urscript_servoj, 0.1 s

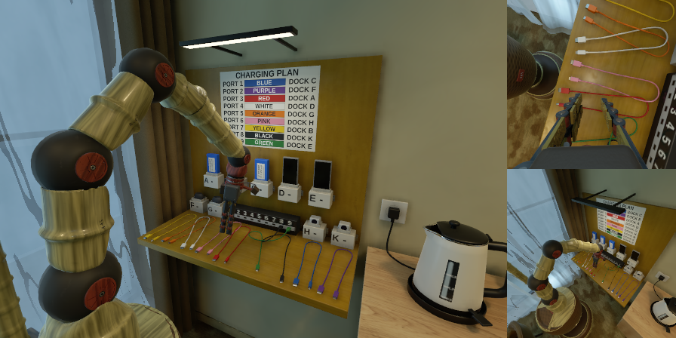R joints 5 6 30 94 12 54 -119, 552 5 96, -5 17 -98, 96 30 0, 39. Torso joints 98. Base. Camera -181 -457 552, 87 42 -26, 43 -90 0
servoj([0.0793, 0.1071, 0.5313, 1.6342, 0.2079, 0.9385, -2.0807])
rq_move(179)
set_torso([0.098])
set_base([0.000, 0.000, 0.0000])

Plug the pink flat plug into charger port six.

servoj([0.0347, 0.1123, 0.5346, 1.6308, 0.1891, 0.9790, -2.2923])
rq_move(175)
